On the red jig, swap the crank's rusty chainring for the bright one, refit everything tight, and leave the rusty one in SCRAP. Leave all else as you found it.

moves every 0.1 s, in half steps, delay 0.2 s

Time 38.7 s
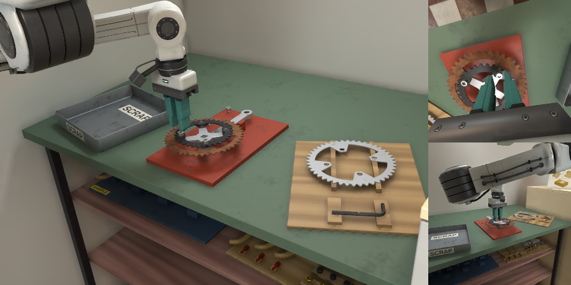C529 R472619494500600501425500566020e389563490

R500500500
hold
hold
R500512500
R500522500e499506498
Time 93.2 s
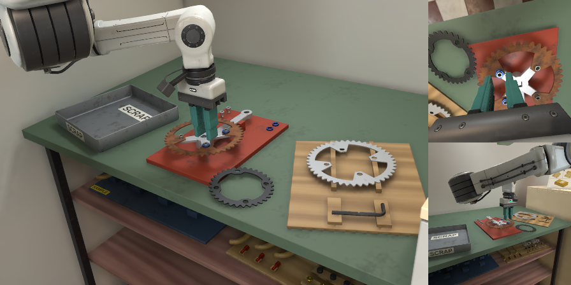C529 R486621483500600500422500563024e405567497

hold
R500510500
R500522500
R500524500
R500520500
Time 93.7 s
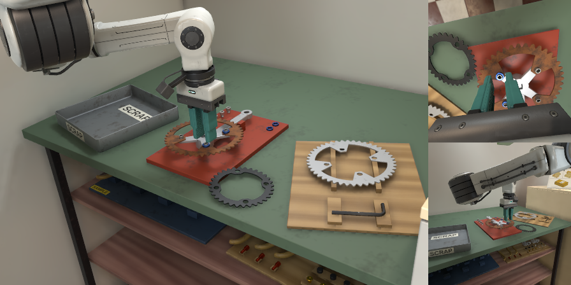C529 R486622483500600500422500563024e405568496

hold
hold
hold
R500500500500500500476
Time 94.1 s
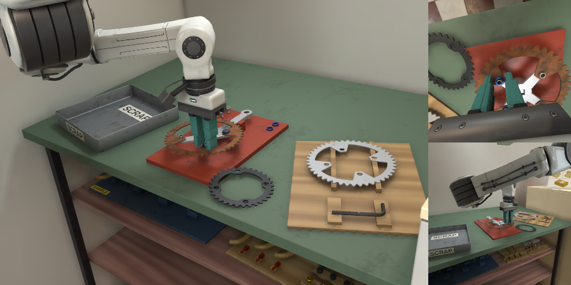C529 R486626483500600500422500563024e404570495

hold
hold
hold
hold
hold
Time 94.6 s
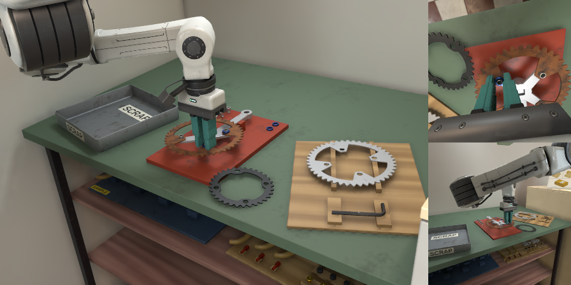C529 R486626483500600500422500563017e404570495

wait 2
R500490500
R502480501
R510472507
R522470517
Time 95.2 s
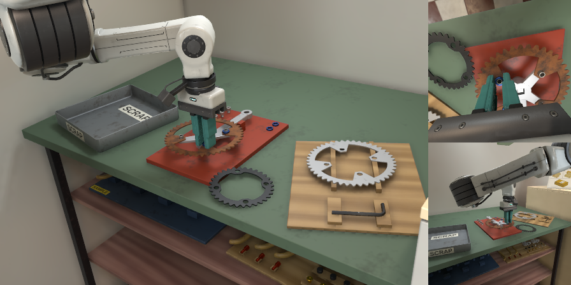C529 R486625483500600500422500563016e404570495

R547480538
R571494558
R585500569e577486529
R587500570e581482526
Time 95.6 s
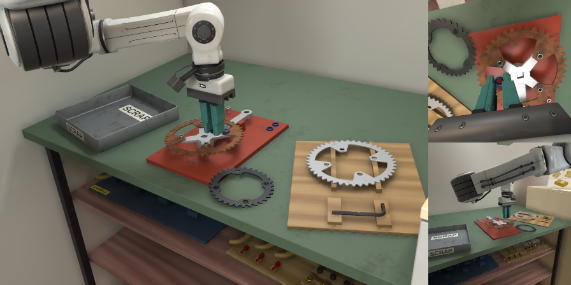C529 R493620489500600499422500563016e410567498

R588500572e581486520
R583504569e579488514
R566526554
R544550537
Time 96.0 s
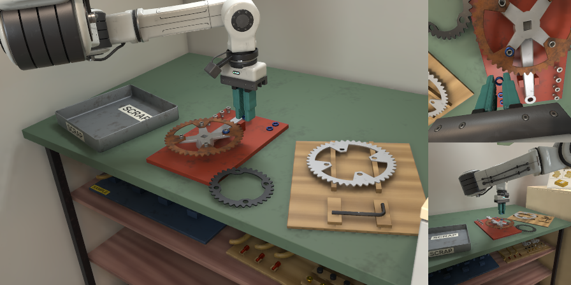C529 R509621502499600499422500563016e427564504

R522566519
R508566506
R500548500
R498528501502500499510
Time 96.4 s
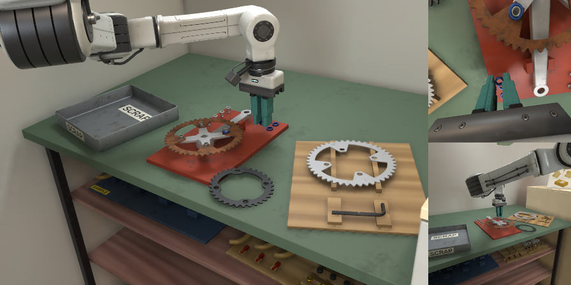C529 R520631510500600499422500563016e438567504

R498512501502500499508
hold
hold
hold
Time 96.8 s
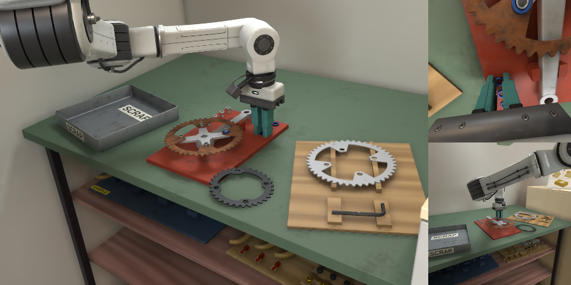C529 R520637510500600500422500563016e438571502

hold
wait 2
R500476500e500484506
R500452500e497470511
R495428497e496462514
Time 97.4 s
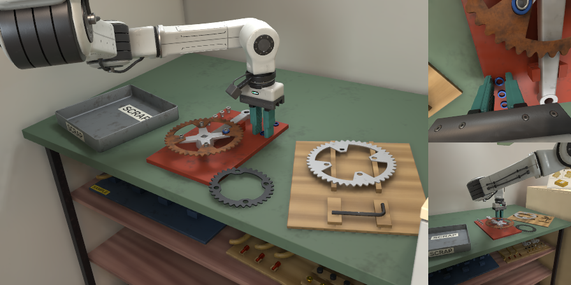C529 R520637510500600500422500563024e438571502

R487420491e481462512
R459438474
R432468460
R414488450498500501500
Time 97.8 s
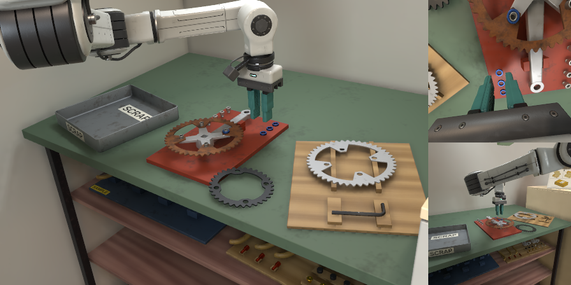C529 R519623509500600501422500563024e436564505

R414498450e416508483
R436508460e437506485
R462516476
R484512488
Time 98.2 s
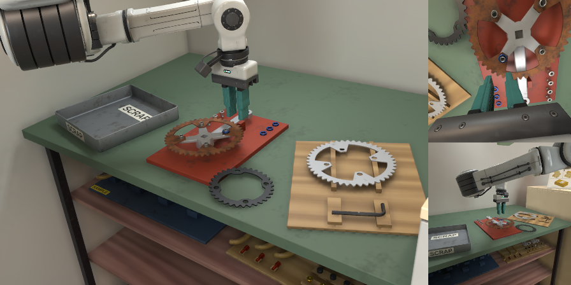C529 R503619500500600500422500563024e420564502

hold
hold
R500502500
hold
